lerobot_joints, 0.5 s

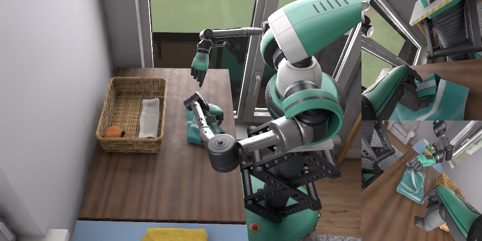R joints -16 67 20 115 109 -73 -72, 376 -302 90, 10 13 -99, 14 98 14, 21, tips 15 21 125, 15 72 125, 6 43 75, -10 40 66, -21 39 60. L joints 85 21 -98 97 113 -67 -76, 324 -60 35, 0 1 -100, 81 58 0, 25, tips 15 -19 124, 15 -74 125, 7 -43 74, -10 -40 66, -22 -39 59. Torso joints 227. Base. Camera 447 965 1141, 2 -69 -72, -100 -2 0
{"right_j1.pos": -15.5, "right_j2.pos": 66.8, "right_j3.pos": 20.1, "right_j4.pos": 115.2, "right_j5.pos": 109.1, "right_j6.pos": -73.0, "right_j7.pos": -72.0, "right_grip.pos": 22, "right_thumb_x.pos": 15.1, "right_thumb_y.pos": 21.4, "right_thumb_z.pos": 124.6, "right_index_x.pos": 15.3, "right_index_y.pos": 72.2, "right_index_z.pos": 125.1, "right_middle_x.pos": 6.0, "right_middle_y.pos": 43.5, "right_middle_z.pos": 74.7, "right_ring_x.pos": -9.9, "right_ring_y.pos": 39.7, "right_ring_z.pos": 65.9, "right_little_x.pos": -21.3, "right_little_y.pos": 38.6, "right_little_z.pos": 59.9, "left_j1.pos": 85.5, "left_j2.pos": 20.7, "left_j3.pos": -97.9, "left_j4.pos": 97.5, "left_j5.pos": 112.6, "left_j6.pos": -67.1, "left_j7.pos": -76.2, "left_grip.pos": 26, "left_thumb_x.pos": 14.6, "left_thumb_y.pos": -18.9, "left_thumb_z.pos": 124.3, "left_index_x.pos": 15.1, "left_index_y.pos": -74.0, "left_index_z.pos": 125.1, "left_middle_x.pos": 6.6, "left_middle_y.pos": -43.2, "left_middle_z.pos": 74.0, "left_ring_x.pos": -9.9, "left_ring_y.pos": -39.8, "left_ring_z.pos": 65.9, "left_little_x.pos": -21.7, "left_little_y.pos": -39.2, "left_little_z.pos": 59.1, "t1.pos": 227.1, "forward.pos": 0.0, "left.pos": 0.0, "turn_left.pos": 0.0}

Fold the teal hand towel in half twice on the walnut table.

{"right_j1.pos": -15.5, "right_j2.pos": 66.8, "right_j3.pos": 20.1, "right_j4.pos": 115.2, "right_j5.pos": 109.1, "right_j6.pos": -73.0, "right_j7.pos": -72.0, "right_grip.pos": 23, "right_thumb_x.pos": 15.2, "right_thumb_y.pos": 21.7, "right_thumb_z.pos": 125.0, "right_index_x.pos": 15.2, "right_index_y.pos": 72.4, "right_index_z.pos": 125.1, "right_middle_x.pos": 6.0, "right_middle_y.pos": 43.5, "right_middle_z.pos": 75.1, "right_ring_x.pos": -10.0, "right_ring_y.pos": 39.5, "right_ring_z.pos": 66.1, "right_little_x.pos": -21.0, "right_little_y.pos": 38.7, "right_little_z.pos": 60.1, "left_j1.pos": 85.3, "left_j2.pos": 19.6, "left_j3.pos": -98.1, "left_j4.pos": 99.1, "left_j5.pos": 111.5, "left_j6.pos": -65.9, "left_j7.pos": -73.5, "left_grip.pos": 10, "left_thumb_x.pos": 15.6, "left_thumb_y.pos": -32.5, "left_thumb_z.pos": 121.8, "left_index_x.pos": 16.7, "left_index_y.pos": -59.0, "left_index_z.pos": 122.6, "left_middle_x.pos": 6.6, "left_middle_y.pos": -43.2, "left_middle_z.pos": 72.0, "left_ring_x.pos": -9.9, "left_ring_y.pos": -39.8, "left_ring_z.pos": 64.3, "left_little_x.pos": -21.3, "left_little_y.pos": -39.7, "left_little_z.pos": 58.7, "t1.pos": 227.1, "forward.pos": 0.0, "left.pos": 0.2, "turn_left.pos": 0.0}
